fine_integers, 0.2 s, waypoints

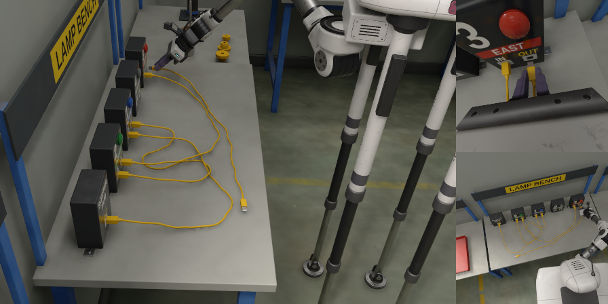R 851 -253 51, 71 11 -70, 16 -99 0, 15. Base. Camera 406 1341 899, 8 -80 -60, -99 -14 6
85065,-25348,5062,-28303,-2204,-11933,1476,0,0,0

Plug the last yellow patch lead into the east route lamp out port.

86046,-25250,5059,-28280,-2197,-12001,0,7,2,1
